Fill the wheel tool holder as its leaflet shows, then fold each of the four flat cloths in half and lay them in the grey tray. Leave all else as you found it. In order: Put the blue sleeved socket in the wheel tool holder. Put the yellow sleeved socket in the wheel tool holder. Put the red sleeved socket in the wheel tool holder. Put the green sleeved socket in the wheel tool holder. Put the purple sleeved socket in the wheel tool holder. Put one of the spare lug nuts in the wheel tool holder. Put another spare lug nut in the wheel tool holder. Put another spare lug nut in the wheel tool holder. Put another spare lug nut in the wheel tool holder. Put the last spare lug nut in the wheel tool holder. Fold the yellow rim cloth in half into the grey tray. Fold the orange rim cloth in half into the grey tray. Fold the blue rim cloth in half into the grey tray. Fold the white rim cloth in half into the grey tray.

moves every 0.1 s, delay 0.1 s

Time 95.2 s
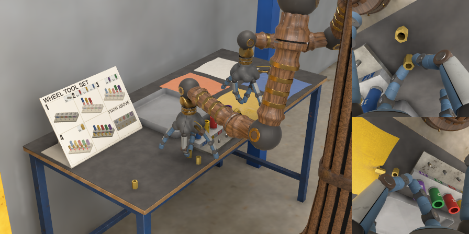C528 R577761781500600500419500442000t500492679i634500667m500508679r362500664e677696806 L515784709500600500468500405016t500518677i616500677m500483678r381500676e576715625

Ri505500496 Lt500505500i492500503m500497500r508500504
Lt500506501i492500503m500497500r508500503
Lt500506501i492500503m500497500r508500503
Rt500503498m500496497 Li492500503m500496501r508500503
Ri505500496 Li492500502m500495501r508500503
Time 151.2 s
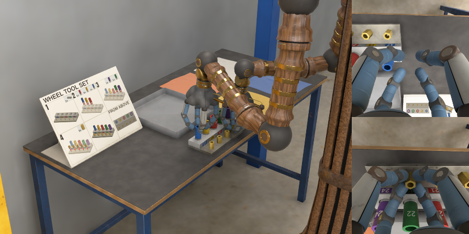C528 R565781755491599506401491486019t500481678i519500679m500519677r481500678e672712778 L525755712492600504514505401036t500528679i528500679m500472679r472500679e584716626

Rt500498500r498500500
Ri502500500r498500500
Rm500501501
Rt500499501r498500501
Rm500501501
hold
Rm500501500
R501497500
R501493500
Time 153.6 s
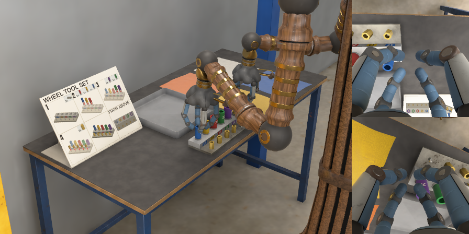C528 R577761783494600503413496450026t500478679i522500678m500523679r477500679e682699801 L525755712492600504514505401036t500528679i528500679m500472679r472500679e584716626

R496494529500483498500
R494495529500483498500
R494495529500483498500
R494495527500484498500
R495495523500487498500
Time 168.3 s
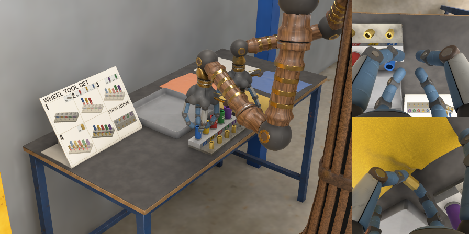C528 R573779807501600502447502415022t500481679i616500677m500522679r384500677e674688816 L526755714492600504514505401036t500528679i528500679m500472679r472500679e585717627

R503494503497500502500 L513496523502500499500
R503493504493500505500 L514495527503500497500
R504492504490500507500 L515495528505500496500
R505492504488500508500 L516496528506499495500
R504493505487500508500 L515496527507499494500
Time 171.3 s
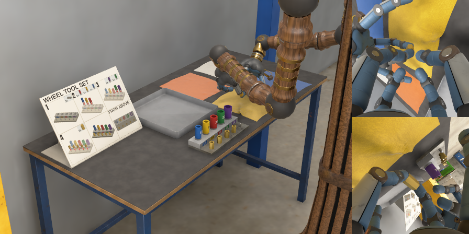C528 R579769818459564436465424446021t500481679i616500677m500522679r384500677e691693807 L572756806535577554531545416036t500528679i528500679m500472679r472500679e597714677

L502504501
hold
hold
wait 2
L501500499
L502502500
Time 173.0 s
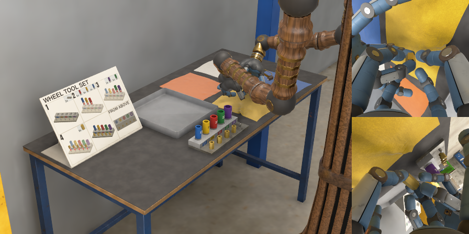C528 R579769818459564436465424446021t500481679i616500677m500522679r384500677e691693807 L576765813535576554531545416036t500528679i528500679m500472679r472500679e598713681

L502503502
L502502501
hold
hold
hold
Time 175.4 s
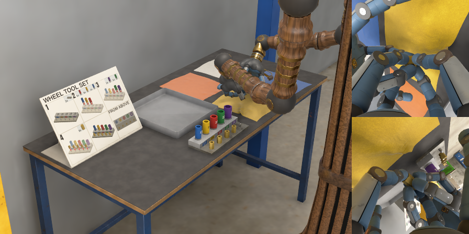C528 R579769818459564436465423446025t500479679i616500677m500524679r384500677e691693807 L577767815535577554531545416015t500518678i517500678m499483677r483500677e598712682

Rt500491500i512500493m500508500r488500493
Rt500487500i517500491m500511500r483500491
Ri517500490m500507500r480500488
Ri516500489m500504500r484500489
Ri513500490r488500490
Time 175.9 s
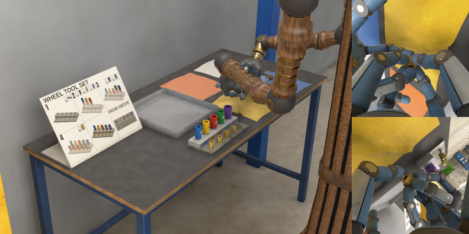C528 R579769818459564436465423446048t500467679i631500669m500534679r368500669e691693807 L577767815534577554531545416015t500518678i517500678m499483677r483500677e598712682

Ri510500492r491500493
Ri506500495
Rr497500498
hold
Li487498492m501512494
hold
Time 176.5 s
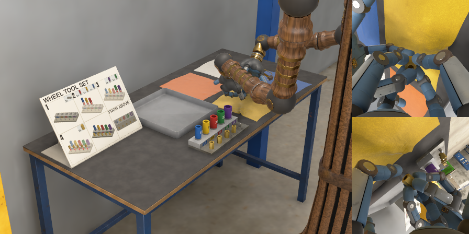C528 R579769818459564436465423446050t500465679i645500658m500535679r354500658e691693807 L577767815534577554531545416015t500518678i517500678m499483677r483500677e598712682

R501498499
R502497501
R503495503
R505492505
R506490507e502493508
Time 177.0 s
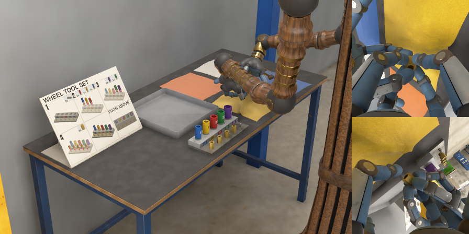C528 R579768819459564436465424446050t500465679i646500658m500535679r354500658e692693808 L577767815534577554531545416015t500518678i517500678m499483677r483500677e598712682

R507489509
R507488510
R507487510
R508487510
R508487510
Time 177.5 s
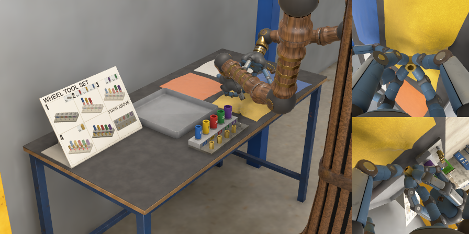C528 R583762824459564436465424446050t500465679i646500658m500535679r354500658e694690811 L577767815534577554531545416015t500518678i517500678m499483677r483500677e598712682

R507488509
R506490507
R505492505
R503494504
R502496502
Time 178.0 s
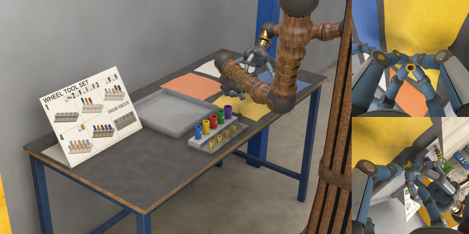C528 R587757830459564436465424446050t500465679i646500658m500535679r354500658e696687813 L577767815534577554531545416015t500518678i517500678m499483677r483500677e598712682

hold
hold
hold
R501498500501501499500 L501499496499500502500
R503496502502502498500 L502498494498501503500i487499493m502512493
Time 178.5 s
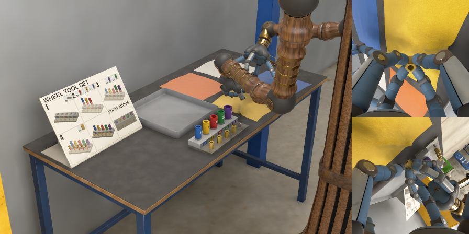C528 R587756831459565436465424446050t500465679i646500658m500535679r354500658e696687813 L577767815534577554531545416015t500518678i517500678m499483677r483500677e598712682

R505494503502503497500e506494505 L504498491496501503500
R506493504503504496500 L504497489495500504500
R506493506504504495500 L505497486494501506500
R507492507505505494500 L505497483492501507500e506499500
R508490508505506493500 L506497482491501507500
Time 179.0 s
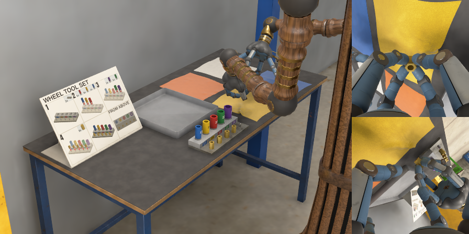C528 R590753834460571442456430444050t500465679i646500658m500535679r354500658e701685814 L579767809528584546526540412015t500518678i517500678m500483677r483500677e599713680

R508490508505506493500 L507496483492501507500
R508491508505506494500 L507497483492501507500
R508491508505506494500 L506497483491501507500
R508491508505506493500 L506497483491501507500
R508491508505506493500 L506497483491501507500
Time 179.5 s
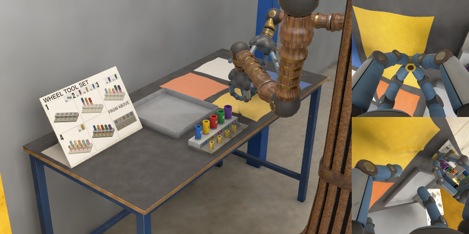C528 R594749840463581455441442444050t500465679i646500658m500535679r354500658e707680816 L582766799516593531520528406015t500518678i517500678m500483677r483500677e601713678

R508491508505506494500 L505498482491501507500
R508491508505506494500 L503497482491501507500
R508491508505505493500 L501498482491501507500
R508491508505505493500 L499499483492501507500t499491495i487498493m502512494r513501494
R507491508505506493500e504488509 L498500483492501507500
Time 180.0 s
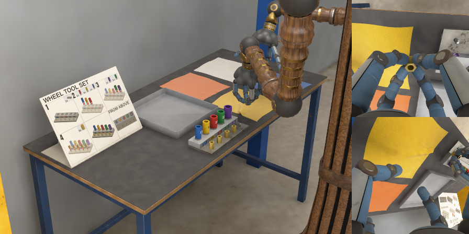C528 R599745846470589467428456447050t500465679i646500658m500535679r354500658e711676818 L583765790504599516515515402015t500518678i517500678m500483677r483500677e603713678

R507491507505506494500e503488509 L496500483491501506500
R508491508505506494500 L495500483493500505500
R508491508505506493500 L494500483496500504500
R508491508505505493500 L493500482
R507491507505505494500 L493500482
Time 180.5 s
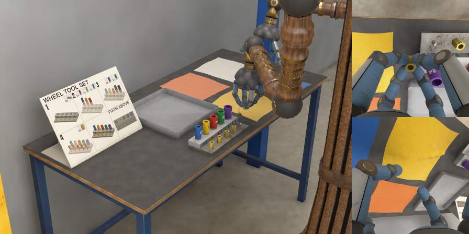C528 R603741852478595478417470452050t500465679i646500658m500535679r354500658e713670822 L580766780495600504513505401015t500518678i517500678m500483677r483500678e603714677

R507491508505506493500 L493500482
R507491508505506493500 L493501483
R507491508506506494500 L494503483
R509491508506506493500 L494505484
R508491508505506493500 L495508486
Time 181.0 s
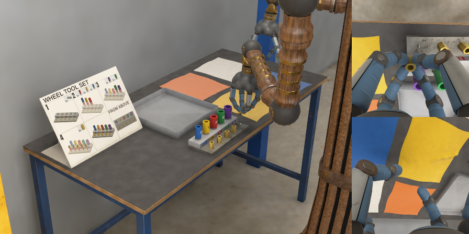C528 R608737857488599490409485460050t500465679i646500658m500535679r354500658e713665825 L576767772495600504513505401015t500518678i517500678m500483677r483500678e599716668

R507492508505506494500 L495511489499500500500
R506493507504505495500 L496512492
R505493506503504495500 L497510494
R504495504503503496500 L499508496
R503496502502502497500 L499505497
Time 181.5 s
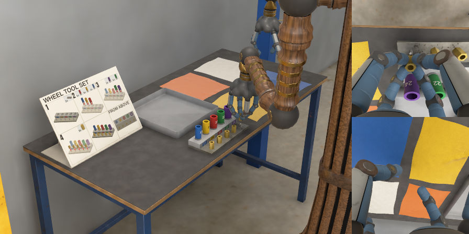C528 R611733862498600498405498469050t500465679i646500658m500535679r354500658e711661829 L574773767495600503513504401015t500518678i517500678m500483677r483500678e597717663

L500502498
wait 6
R500499498
hold
hold
L500500498
L500501498
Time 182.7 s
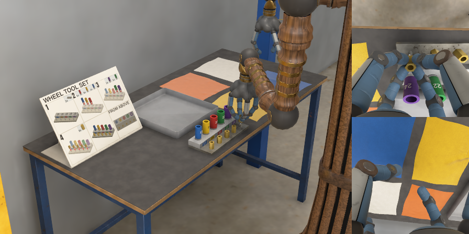C528 R612733863500600499405500470050t500465679i646500658m500535679r354500658e711660830 L574774767495600503513504401015t500518678i517500678m500483677r483500678e597717663

L500502499
L500502499i487497493r513501492
L500503498
L501504498
L500504498t499493496i489498494m502510494r511501494
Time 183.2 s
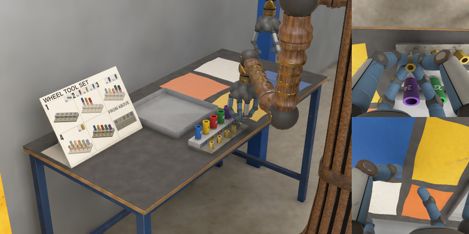C528 R612733863500600499405500470050t500465679i646500658m500535679r354500658e711660830 L574776767495600503513504401015t500518678i517500678m500483677r483499678e597717662

L500504498t499495498i492498496m502508496r509501496
L500504499
L500504499
L500504499t499494497
L500504498
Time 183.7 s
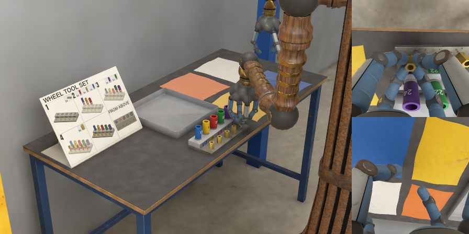C528 R612733863500600499405500470050t500465679i646500658m500535679r354500658e711660830 L574778767495600503513504401016t500518678i518500678m500483677r483499678e597717662

L500503498
L500503498
L500502499
L500501499
hold
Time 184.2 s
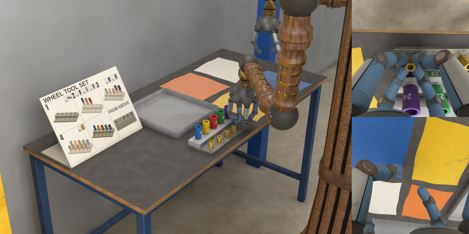C528 R612733863500600499405500470050t500465679i646500658m500535679r354500658e711660830 L574780767495600503513504401016t500518678i518500678m500482677r483499678e597717662

hold
hold
Lt500497499i496499498m501504498r505501498
Lt500499500i499500500m500501500r501500500
Lt500501500i501500500m500499500r499500500
Lt500502500i502500500m500498500r499500500
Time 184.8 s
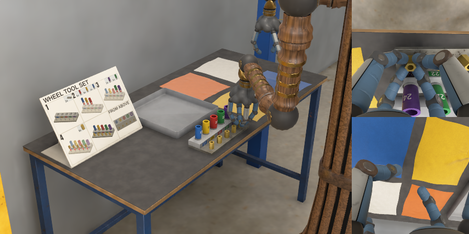C528 R612733863500600499405500470050t500465679i646500658m500535679r354500658e711660830 L574781767495600503513504401017t500518679i518500679m500482678r482499679e597717662

Lt500503499i502500499m500498499r498500499
hold
Lt500501500i501500500
Lt500501501i502500501m500499501r498501501
Lr498501501
Lm500498501
Lt500501500i501500500
Lr499500500
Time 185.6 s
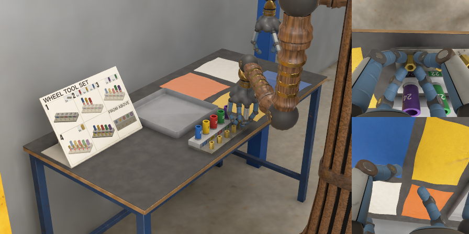C528 R612733863500600499405500470050t500465679i646500658m500535679r354500658e711660830 L574781767495600503513504401025t500522679i522500679m500478678r478500679e597717662

hold
L500498499t500505500i506500500m500494500r494500500
L500494499t500511500i511500500m500489500r489500500
L500489498t500515500i516500500m500484500r484500500
L501485498t500512500
L500481499
L498478499
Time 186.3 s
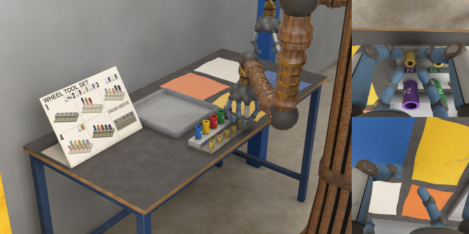C528 R612733863500600499405500470050t500465679i646500658m500535679r354500658e711660830 L574776767495600503513504401054t500538679i536500678m500464678r464500679e597717662

L496476498
L492476498i501500500r499500500
L488478498
L485479498500500499500
L483481498e504497514
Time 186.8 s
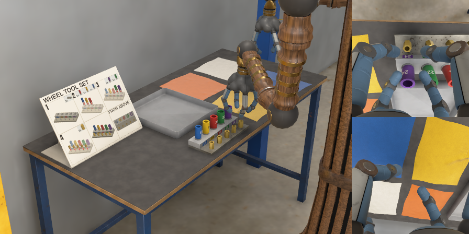C528 R612733863500600499405500470050t500465679i646500658m500535679r354500658e711660830 L570764767495600504513504401059t500540679i540500679m500461678r460500679e597717664

L483481498499500499500
L484481498499500498500
L482481497
L483482497499500499500
L484483498e505494520
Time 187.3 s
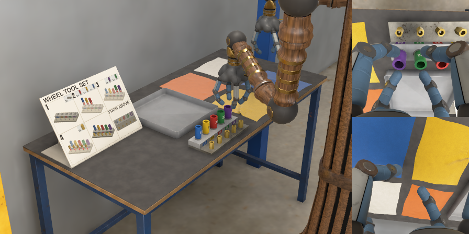C528 R612733863500600499405500470050t500465679i646500658m500535679r354500658e711660830 L561754766498600503513503401059t500540679i540500679m500461678r460500679e598716671

L485485499499499499500e514493523
L489487499e525490527
L493491498499500500500e530489525
L495493497e525490522
L495493497499500500500e519491520
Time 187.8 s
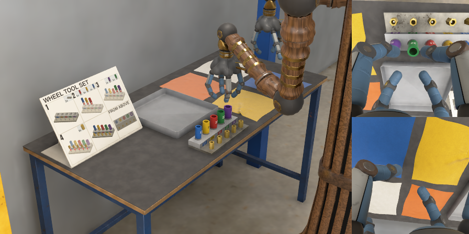C528 R612733863500600499405500470050t500465679i646500658m500535679r354500658e711660830 L554746766500600502514502401059t500540679i540500679m500461678r460500679e606712682

L495493498e515490519
L496495499e509493513
R500499498 Le504497506
L500500498
hold
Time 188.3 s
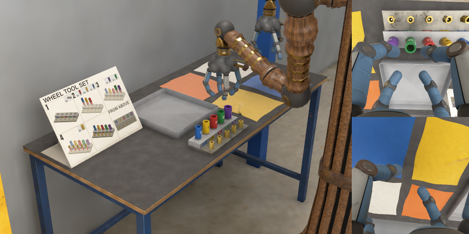C528 R612733863500600499405500470050t500465679i646500658m500535679r354500658e711660830 L551744765501600501514501401059t500540679i540500679m500461678r460500679e613709688

hold
hold
B501498500
B506492500
B514483500
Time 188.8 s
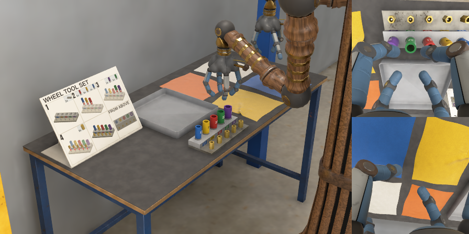C528 R612732863500600500405500470050t500465679i646500658m500535679r354500658e711660830 L552744766500600501514501401059t500540679i540500679m500461678r460500679e613709688

B521473500
R500502503500500500500 B527465500
B533459500
B536455499
B537452499
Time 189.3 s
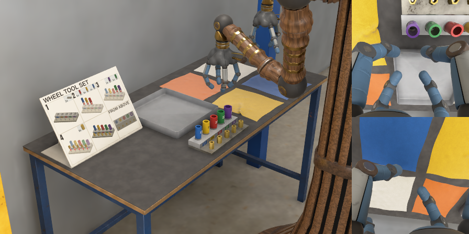C528 R612733886500600500405500470050t500465679i646500658m500535679r354500658e711660850 L551744789500600501514501401059t500540679i540500679m500461678r460500679e613708708

B537452500
B536454500
B533458500
B529464500
B523471500
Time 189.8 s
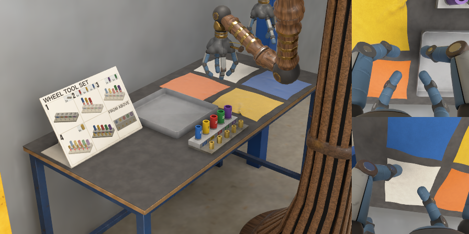C528 R613733918500600500405500470050t500465679i646500658m500535679r354500658e712660882 L552744821500600500514500401059t500540679i540500679m500461678r460500679e613709740

B516479499
B509488500
hold
hold
hold
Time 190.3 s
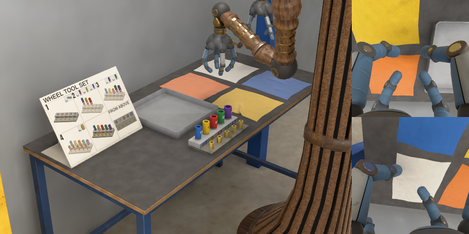C528 R613733928500600500405500470050t500465679i646500658m500535679r354500658e712660895 L552744830500600500514500401059t500540679i540500679m500461678r460500679e613709752

hold
hold
hold
hold
hold
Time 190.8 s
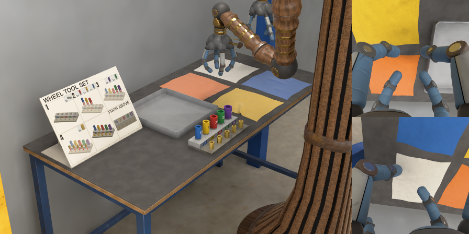C528 R613733928500600500405500470050t500465679i646500658m500535679r354500658e711660894 L552744831500600500514500401059t500540679i540500679m500461678r460500679e613709753

hold
L500499498t500503501i504500502m500497501r496500502
Lt500518505i529500506m500482505r472500506
Lt500538506i565500502m500457506r435500501
Lt500554501i590500483m500446501r410500483
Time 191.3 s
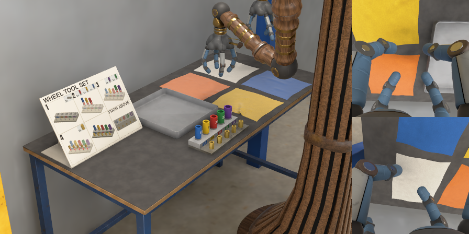C528 R613733928500600500405500470050t500465679i646500658m500535679r354500658e712660894 L552744830500600501514501401082t500552682i557500684m500450682r444500684e613709753

Lt500549495i574500475m500448495r426500475
Lt500531494m500468494r458500478
Li516500488r482500486
Lt500505499i505500496
Li505500496
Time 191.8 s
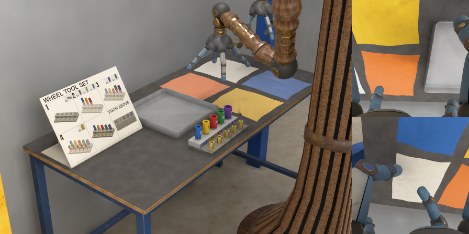C528 R613733928500600500405500470050t500465679i646500658m500535679r354500658e712660894 L552744831500600501514501401195t500609679i642500661m500391679r357500660e613709753

Lr495500496
Lt500499500r495500496
Le508496507
Le515492512
Le518490514
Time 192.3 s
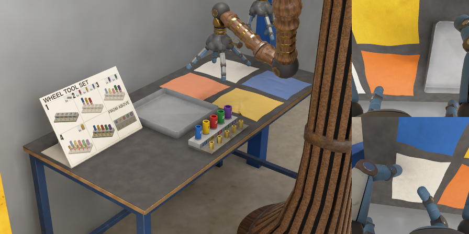C528 R613733928500600500405500470050t500465679i646500658m500535679r354500658e712660894 L552744831500600501514501401195t500609679i646500658m500391679r354500658e614708754

Le518489515
Le519488515
Le519486516
Le518486516
Le518485517
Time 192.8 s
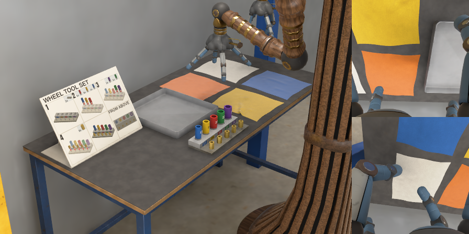C528 R613733928500600500405500470050t500465679i646500658m500535679r354500658e712660894 L552744831501600501514501401195t500609679i646500658m500391679r354500657e625702761

Le518484517
Le517482517
Le517481518
Le516481518
Le515480518
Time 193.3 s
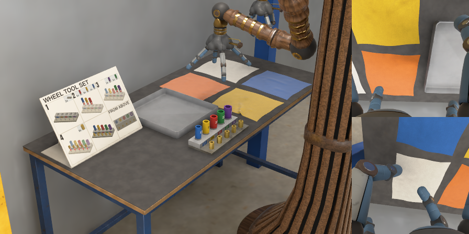C528 R613733928500600500405500470050t500465679i646500658m500535679r354500658e712660894 L552744831501600501514501401195t500609679i646500658m500391679r354500657e634694769

Le514479518
Le514478519
Le513477519
Le511476518
Le510475518
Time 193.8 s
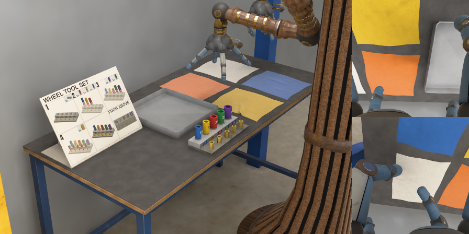C528 R613733928500600500405500470050t500465679i646500658m500535679r354500658e712660895 L552744831501600501513501401195t500609679i646500658m500391679r354500657e642682779

Le509474519
Le508473519
Le507473518
Le505473518
Le504472518
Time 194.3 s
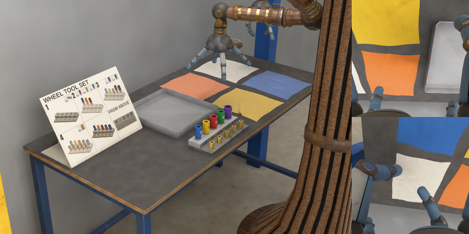C528 R613733928500600500405500470050t500465679i646500658m500535679r354500658e711660894 L552744831501600501514501401195t500609679i646500658m500391679r354500657e647668789

Le502471518
Le501471517
R500499498t500498500m500502500 L501499498t500497500m500503500e500474515
R500500496500502500500 L502500497500499500500t500491500m500509500e500484508
R499501492500505500500 L503500496500498500500t500489500m500511500
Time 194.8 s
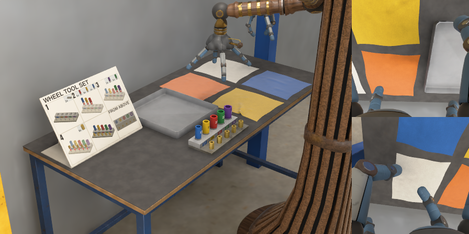C528 R613733928500600500405500470052t500464679i646500658m500536679r354500658e712660895 L552744831501600501514501401195t500607679i646500658m500393679r354500657e649653798

R499502488500507500500 L504501495500496501500t500490500m500511500
R499503485500508500500 L505502494500495500500t500493499m500511499
R499504483500511500500 L506503493500494500500t500495500m500511500
R499505481500513500500 L507503492500494500500t500495500m500511500
R498505479500513500500 L508504492500494500500t500494500m500512500
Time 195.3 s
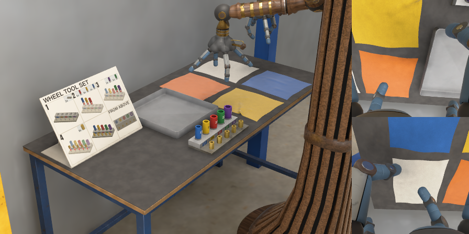C528 R612735921500600500401500487054t500463679i646500658m500537679r354500658e712664891 L555745828500600501523501403162t500593679i646500658m500411679r354500657e651651797

R498505479500513500500 L508504492500493500500t500492500m500511500
R498506479500513500500 L508503492500493500500t500492500m500511500
R498506480500514499500 L507503492499493500500t500492500m500512500
R497505479500514499500 L507504492499493500500t500492500m500512500
R498505479500513500500 L508504492500493500500t500492500m500512500
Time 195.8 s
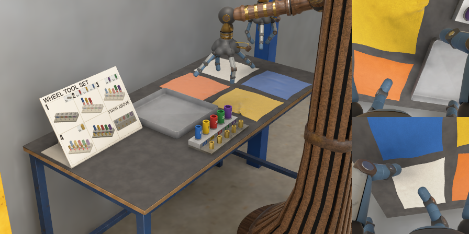C528 R611738910500600500401500513054t500463679i646500658m500537679r354500658e712673885 L559748824500600500535500406132t500581679i646500658m500429679r354500657e655650795

R498505479500513500500 L508503492500493500500t500492500m500512500
R498505479500513500500 L508503492500493500500t500492500m500512500
R498505480500513500500e498513489 L508503492500494500500t500490500m500512500e505494500
R498506480500513500500e499511491 L508504492500494500500t500488500m500513500e505493500
R498506479500513500500e500504496 L507504492500493500500t500488500m500513500e504491502
